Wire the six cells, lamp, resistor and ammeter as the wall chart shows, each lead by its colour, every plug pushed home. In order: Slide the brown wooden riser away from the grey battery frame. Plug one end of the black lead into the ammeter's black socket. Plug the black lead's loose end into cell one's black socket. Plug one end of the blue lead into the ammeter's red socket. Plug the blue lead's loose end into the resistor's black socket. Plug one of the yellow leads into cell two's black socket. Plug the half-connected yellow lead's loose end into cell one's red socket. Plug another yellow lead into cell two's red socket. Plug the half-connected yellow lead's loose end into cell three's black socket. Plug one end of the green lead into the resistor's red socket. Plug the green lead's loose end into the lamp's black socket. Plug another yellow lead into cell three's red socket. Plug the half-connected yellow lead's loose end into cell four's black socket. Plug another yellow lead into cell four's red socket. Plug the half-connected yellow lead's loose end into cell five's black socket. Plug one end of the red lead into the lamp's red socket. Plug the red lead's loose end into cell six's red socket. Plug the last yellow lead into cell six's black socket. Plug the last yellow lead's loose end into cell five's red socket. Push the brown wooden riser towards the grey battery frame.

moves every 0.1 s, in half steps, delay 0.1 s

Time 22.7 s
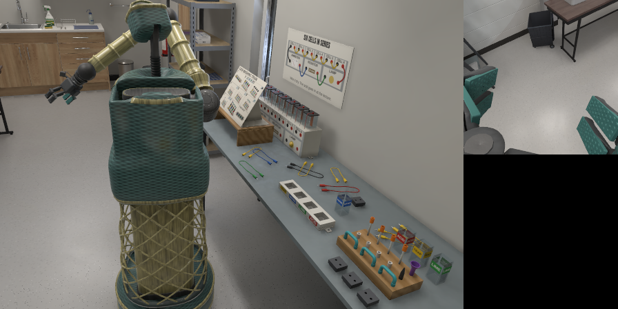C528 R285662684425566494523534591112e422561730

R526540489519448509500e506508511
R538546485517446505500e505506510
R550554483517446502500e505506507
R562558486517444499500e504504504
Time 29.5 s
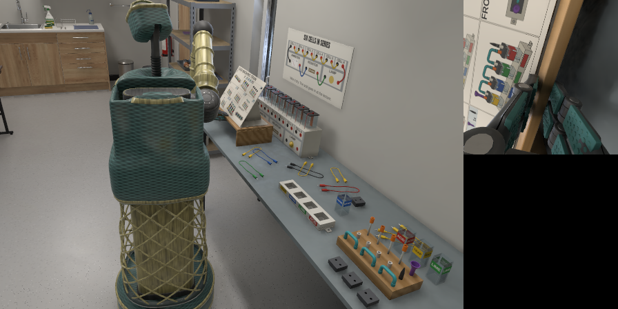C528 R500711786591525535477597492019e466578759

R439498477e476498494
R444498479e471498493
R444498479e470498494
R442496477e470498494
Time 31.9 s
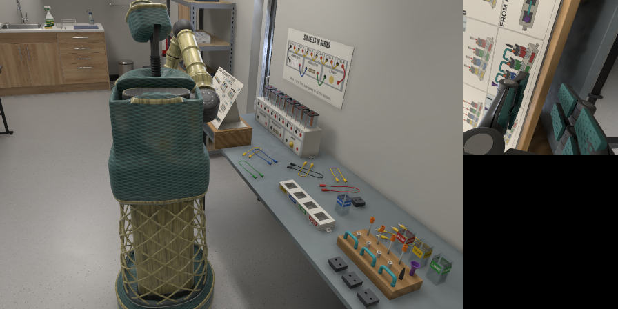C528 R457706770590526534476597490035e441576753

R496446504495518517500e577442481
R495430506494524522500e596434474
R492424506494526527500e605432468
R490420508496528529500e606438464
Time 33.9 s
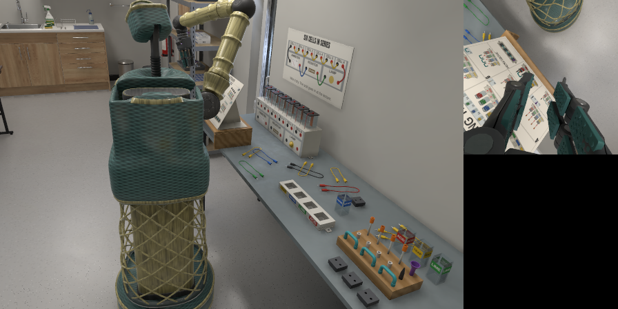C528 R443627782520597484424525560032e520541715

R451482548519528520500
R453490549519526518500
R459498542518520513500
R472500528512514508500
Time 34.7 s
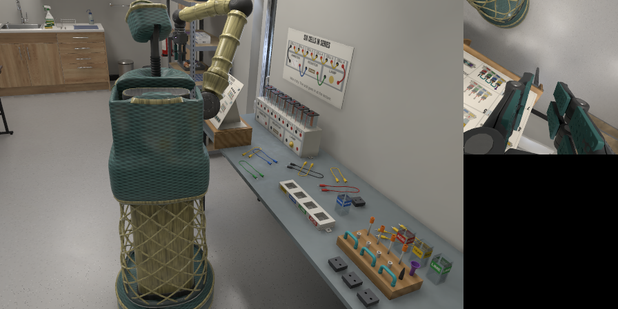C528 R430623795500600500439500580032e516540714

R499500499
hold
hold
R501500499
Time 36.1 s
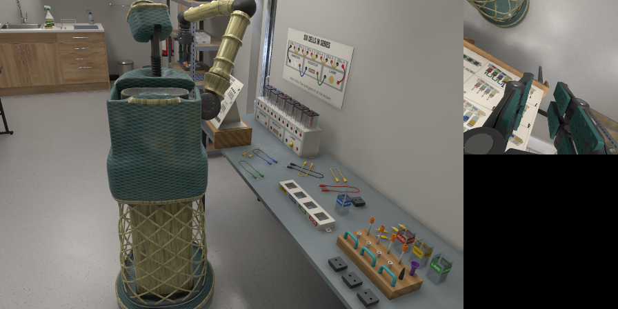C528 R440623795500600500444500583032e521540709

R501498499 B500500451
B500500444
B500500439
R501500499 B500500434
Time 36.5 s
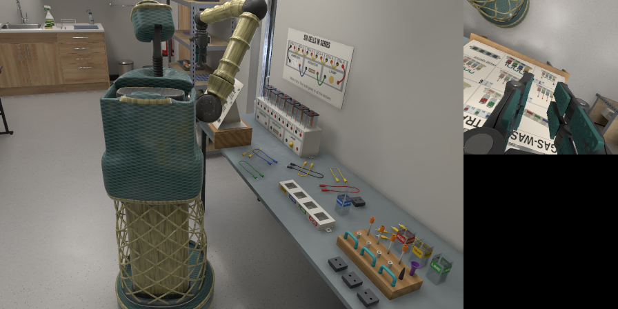C528 R466623791500600500457500590032e534540694

B500500429
B500500426
R500498497 B500500423
B500500420
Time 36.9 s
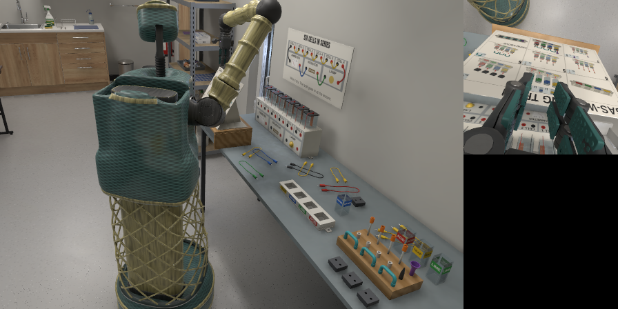C528 R502623779500600500477500597032e547540670

B500500419
B500500419
B500500420
B500500421
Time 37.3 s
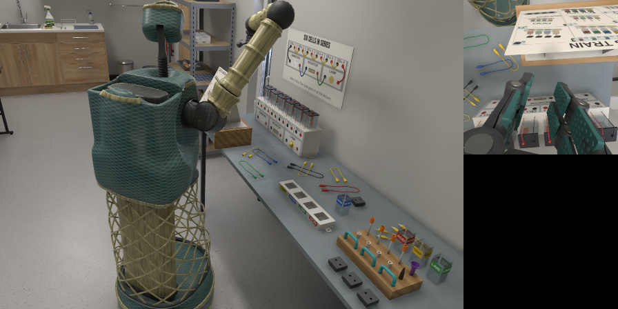C528 R539623755500600500502500600032e556540638

B500500422
B500500425
B500500429
B500500434
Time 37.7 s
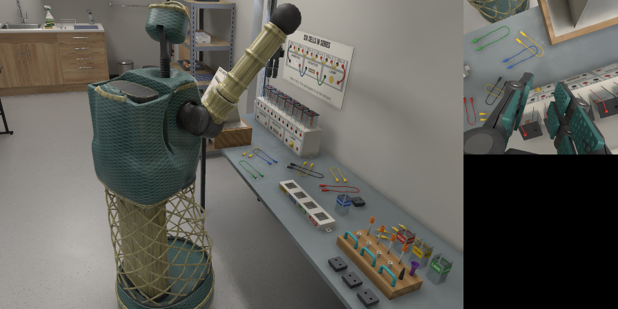C528 R568623724500600500526500597032e556540607

B500500439
R497500503 B500500444
B500500451
B500500457
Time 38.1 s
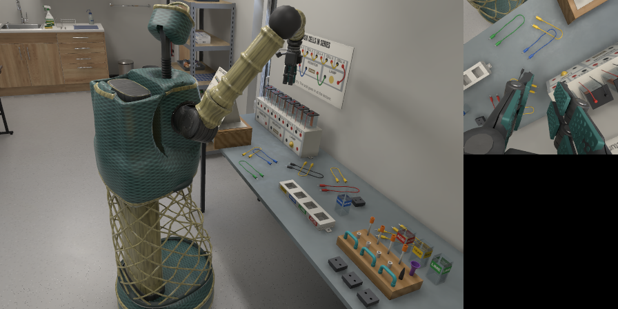C528 R585623696500600500544500590032e551540583

B500500464
B500500472
R499500504 B500500480
B500500488
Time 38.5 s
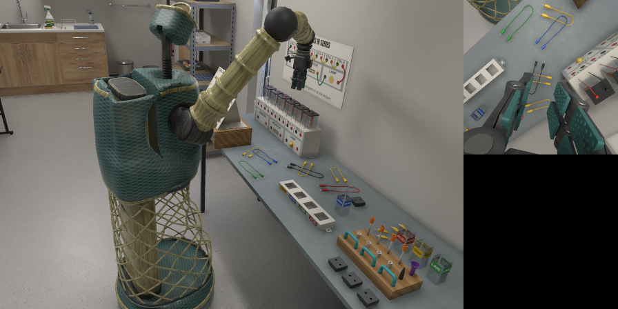C528 R593623677500600500554500584032e546540569

R499500504
hold
hold
hold
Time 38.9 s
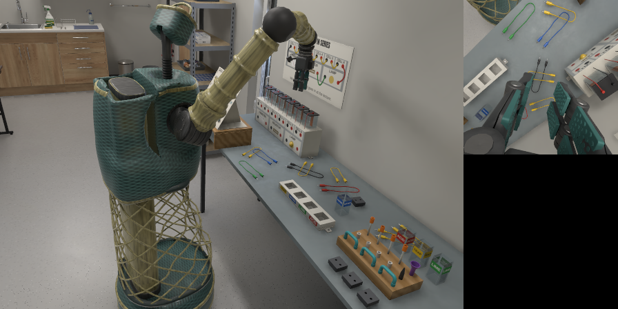C528 R594623674500600500556500583032e545540567

R500502500
R503510494
R507524490
R507552490501500501500
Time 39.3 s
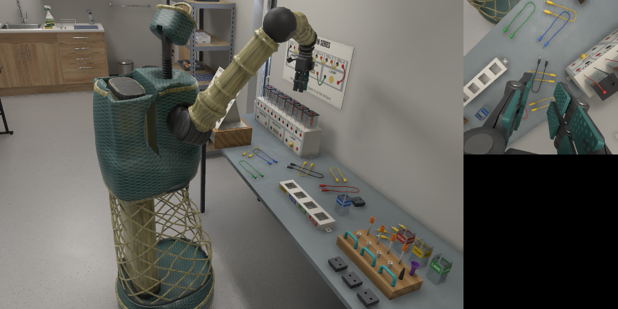C528 R594625674500600500556500583032e545540566

R505580491
R505602494501498501500
R503614497502498504500
R500618497
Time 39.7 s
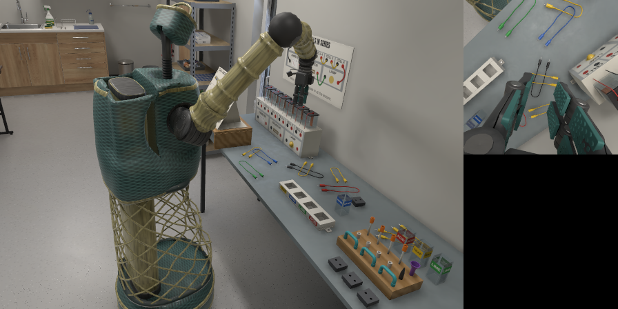C528 R595644672498600501555500584032e551544567

R500620497501500501500e542534519
R500618500e545538522
R500618500501498501500e544540526
R500618500503498503500
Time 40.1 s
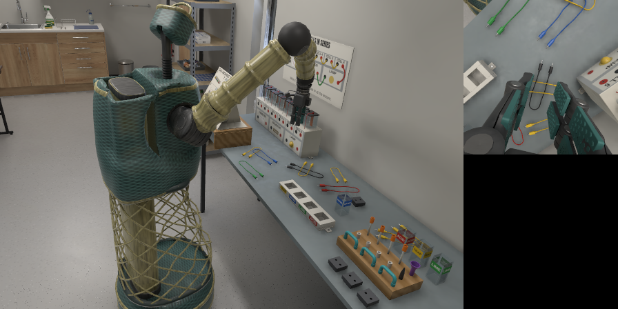C528 R596671672497600502554500584032e560552572

R499618499
R500618497501500501500
R499616499503500503500
R500612500
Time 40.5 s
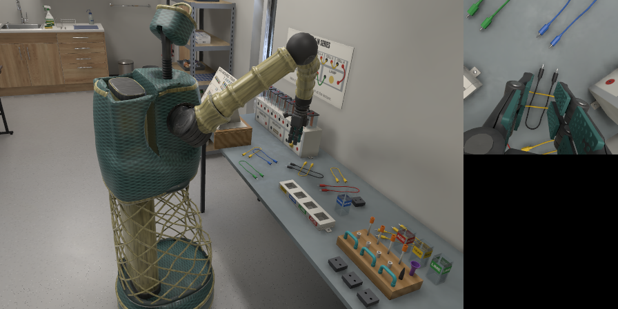C528 R596698671494600503554501584032e570561580

R501602499
R499578499e528540528
R499552499e521530516
R500526500e509514511
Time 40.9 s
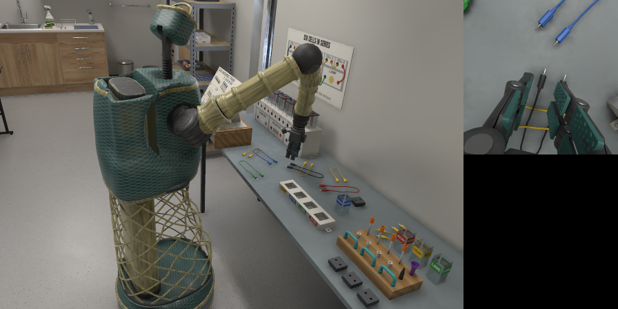C528 R596718671494600504553500585032e578572589

Re502502504
hold
hold
R508514494
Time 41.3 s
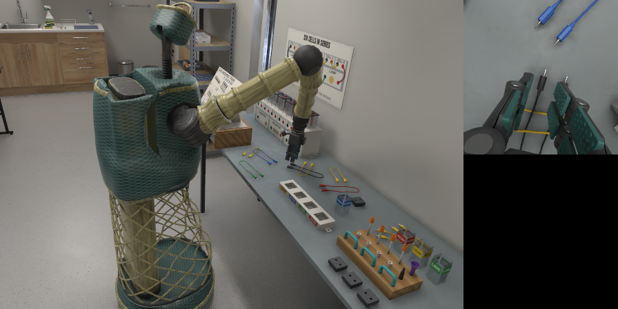C528 R596720671494600504554500584032e579574590

R518530489501500501500
R521540489
R519542491
R511538494
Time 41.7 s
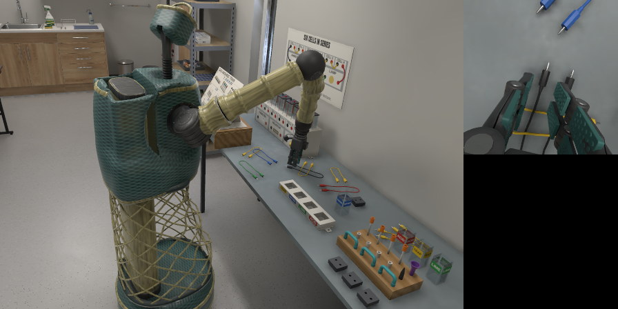C528 R600727669493600504553500584032e582578590

R506530497
R503526500
R501524499
R500514500
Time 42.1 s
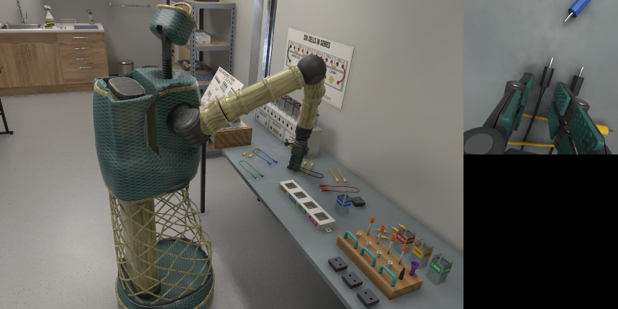C528 R601734668493600504553500584032e584583592

R499508499500500500490
R499508499500500500490
R500508500501500501490
R499508501501500501490
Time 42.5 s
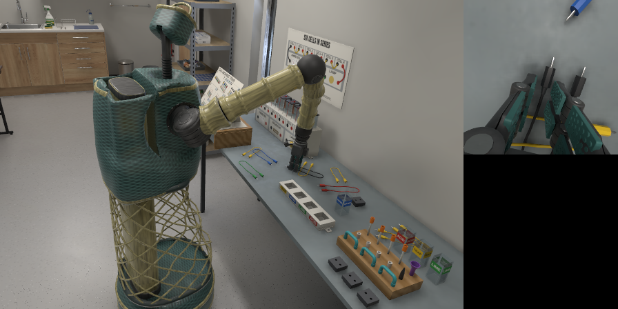C528 R601734668494600504554500584022e584583593

R500508500501500501490
R500508500501500501486
hold
hold
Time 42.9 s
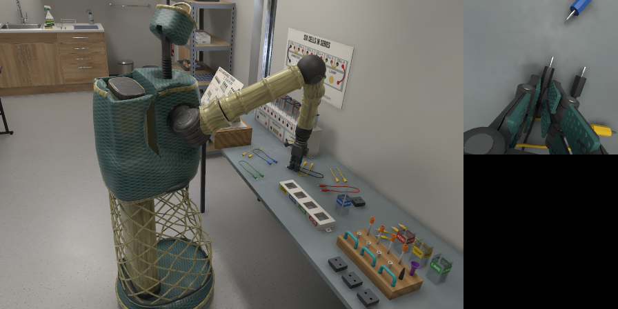C528 R601734668494600504554500584013e584583593

hold
hold
R500480500
R500450500
R500426500
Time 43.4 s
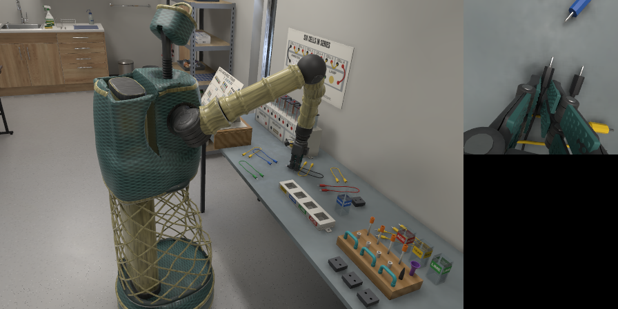C528 R601731668493600504554500584012e584582592

R497414500
R499408501
R499404501
R500400500499498499500
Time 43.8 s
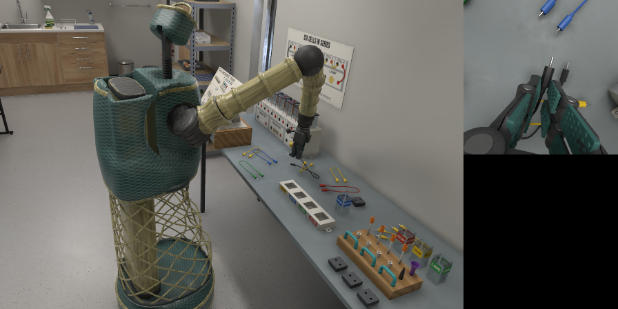C528 R601712668493600505554500584012e578572584

R500400500e468460460
R499400501e470466459
R500402500e470466465
R500402500e469466469
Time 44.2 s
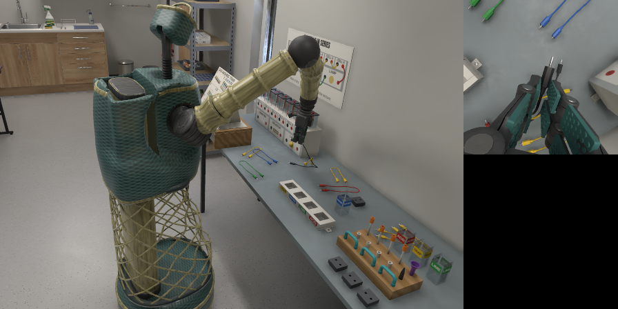C528 R601690668494600504553499585012e571563575

R499400501e467468470
R499402501499500499500e468470473
R501402501
R501402501
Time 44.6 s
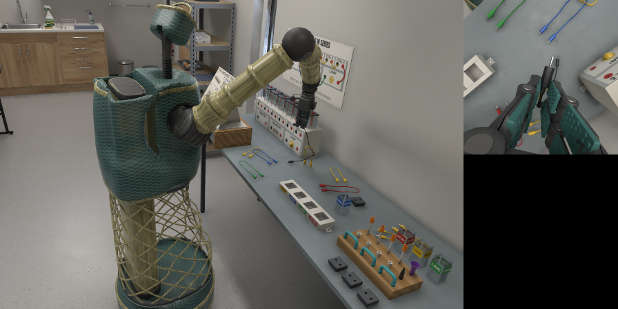C528 R601667668495600504554499584012e564555567

R500400500
R500400500
R499402501
R501404501
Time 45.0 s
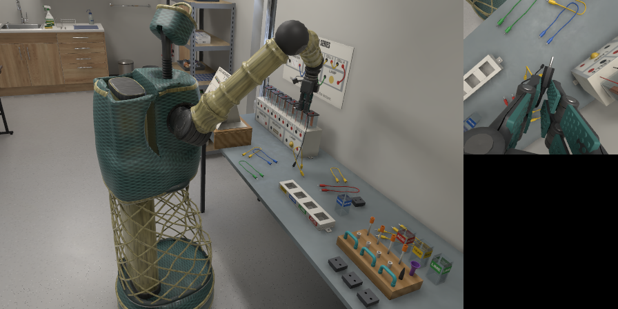C528 R601645668495600504554499584012e556549562

R501408501499500499500e476482491
R500424500e483486495
R499444501e486490498
R499472501
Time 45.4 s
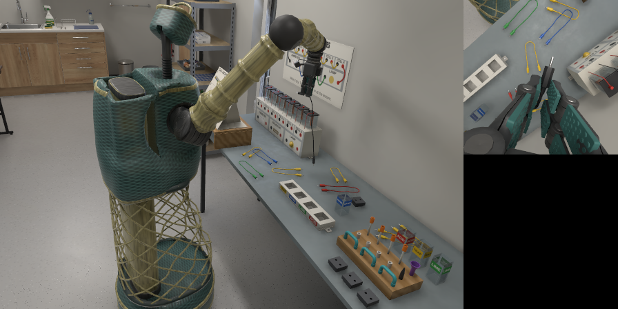C528 R601626668495600504554499584012e551545560

hold
hold
hold
hold
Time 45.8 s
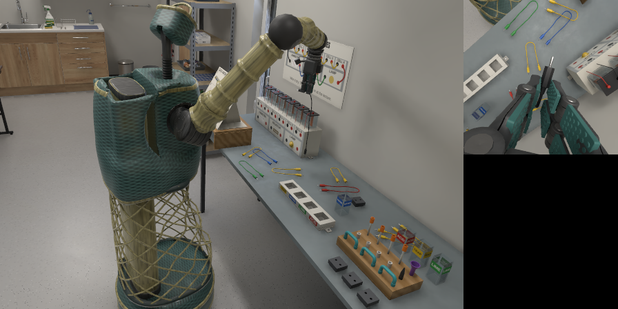C528 R601624668495600503554500584012e550544560

hold
hold
hold
hold
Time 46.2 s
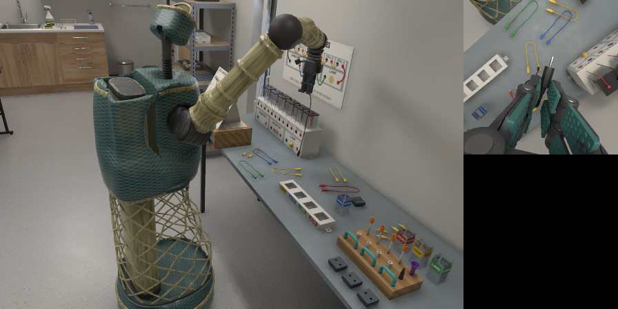C528 R601624668495600503554500584012e550544560

hold
hold
hold
hold
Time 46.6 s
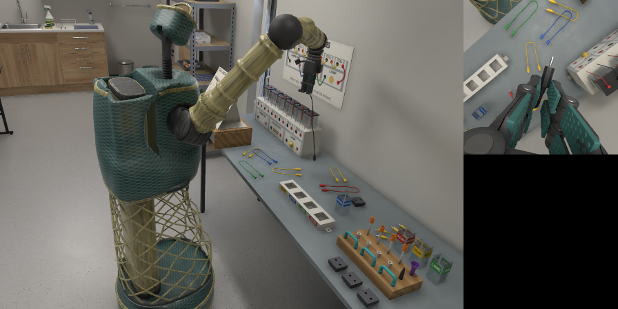C528 R601624668495600503554500584012e550544560

hold
R508498500500512500500
R517500499500526503500
R525500499502538504500
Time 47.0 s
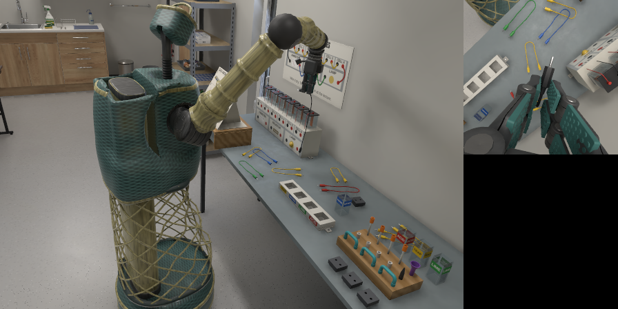C528 R602624668495600504559500581012e550544561

R533500500503548503500
R534502498503556503500
R535506497503560503500
R534510498504560501500
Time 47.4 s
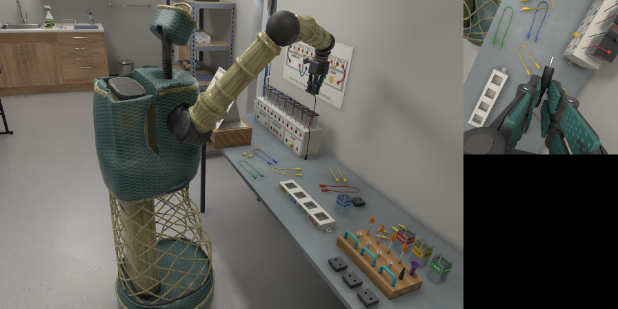C528 R609625667494600508585500553012e548542564

R531514499504562501500
R527518500504562501500
R524520500504560501500
R517524499504556498500e483484522
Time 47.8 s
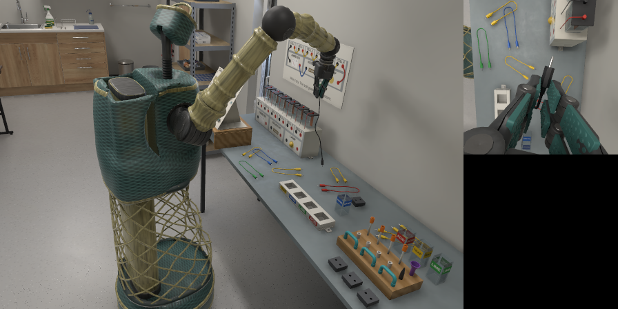C528 R617629667498599514600501507012e545539569

R511526499504550498500
R508522500503540500500
R504516501501528499500
R501510501
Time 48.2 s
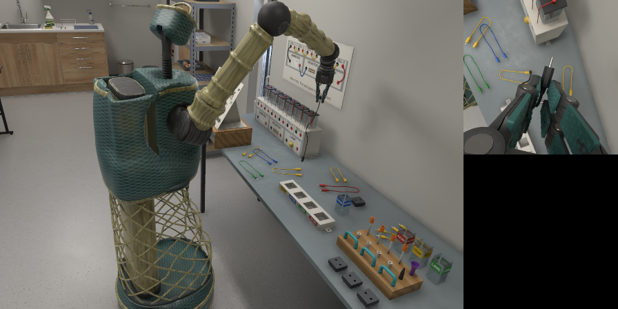C528 R619634667504599516596501473012e541536574

R499502499500504500500
hold
R500500500
hold
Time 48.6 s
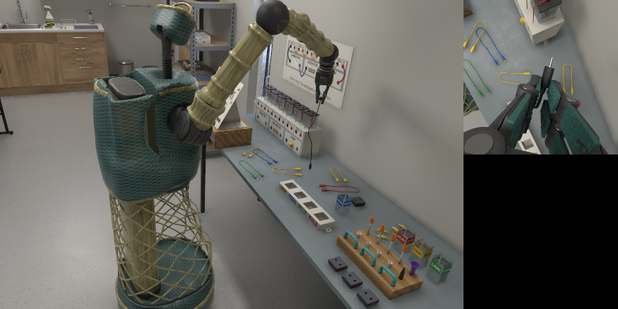C528 R619635666505599516595500469012e540535575

hold
Re509506490
Re525520469
Re537530453
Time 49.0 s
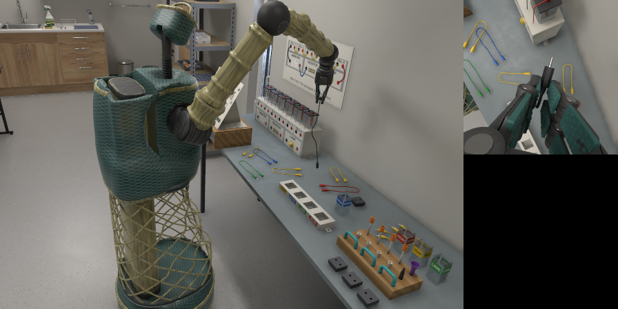C528 R619635667505599516595500469012e541536574

Re543536450
Re543540450
R499498501e543544453
Re543544455
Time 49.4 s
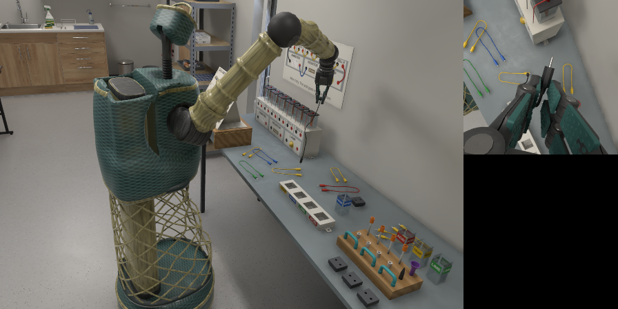C528 R619635667505599516595500469012e549543564

Re543546458
Re543550461
Re542554463
Re542554465
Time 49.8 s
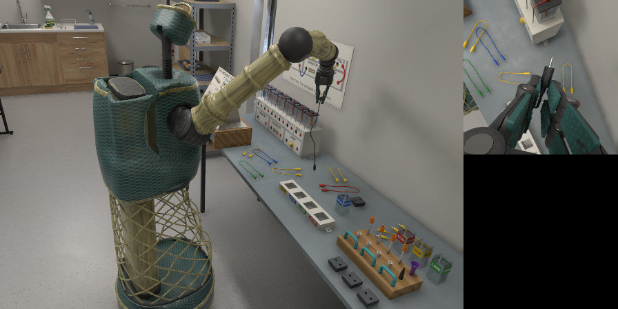C528 R619635667505599516595500469012e559553555

R500498500e534544474
Re516522488
hold
hold
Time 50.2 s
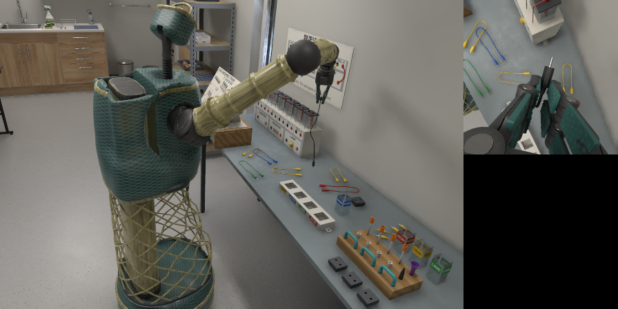C528 R620635667505599516595500469012e566562549

hold
hold
hold
hold
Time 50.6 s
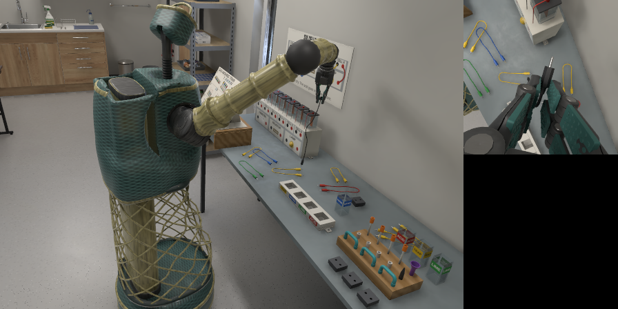C528 R620635667505599516595500469012e565562549

B500500504
B500500515
R499500501 B500500530
R497500506 B500500543
